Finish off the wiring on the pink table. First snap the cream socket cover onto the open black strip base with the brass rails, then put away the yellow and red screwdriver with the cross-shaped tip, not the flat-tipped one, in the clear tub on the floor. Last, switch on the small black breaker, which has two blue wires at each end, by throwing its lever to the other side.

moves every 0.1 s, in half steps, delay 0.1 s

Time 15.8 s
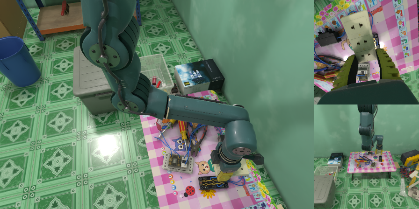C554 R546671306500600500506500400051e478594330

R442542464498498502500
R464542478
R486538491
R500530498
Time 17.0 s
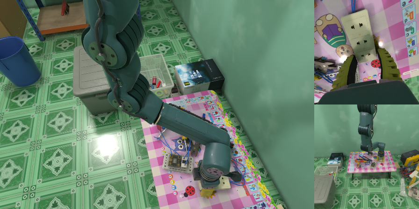C554 R535687299499600500507500400059e477594331

hold
hold
R500488500
R502472500
R510462502
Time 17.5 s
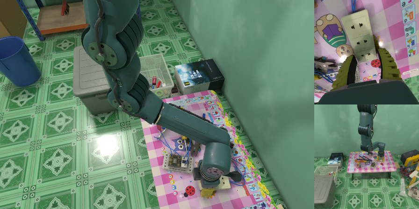C554 R535686299500600500507500400059e477594331

R520460502500500500460
R536472501500500500460
R547492502500500500460
R542510503502500500460
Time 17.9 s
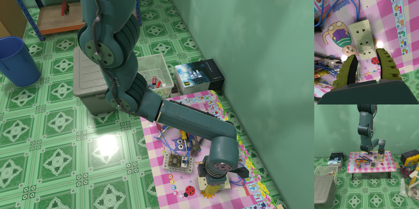C554 R539678299500600499507499400048e477594331

R532522503502500500464
R516528501
R504528501
R498526500
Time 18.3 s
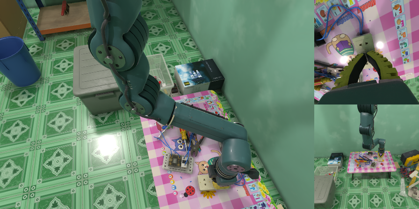C554 R546682299499600500507500400000e485594329

R498522500
R500520500
R498524502
R498524502
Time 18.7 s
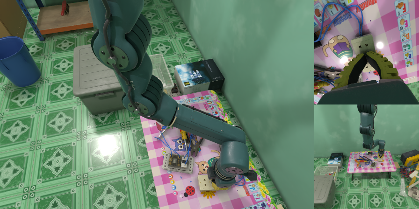C554 R546686299500600500507500400000e487594329

hold
hold
R498514502
R498502502
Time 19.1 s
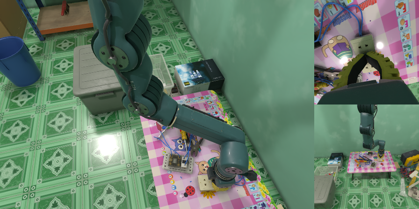C554 R546686299500600500507500400000e487594329

R498482502500500500500
R498460502500500500531
R498446500
R498446500
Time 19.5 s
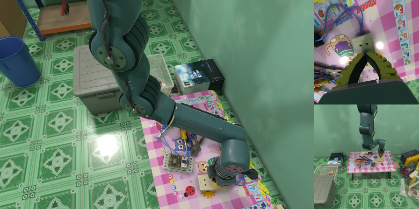C554 R546681299500600500507500400000e484595329

R500458500
R500474500
R500490500
hold
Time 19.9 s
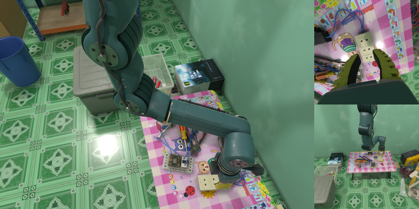C554 R546673299500600500507500400038e481594330

hold
hold
hold
R494506499500500500522
R488512500
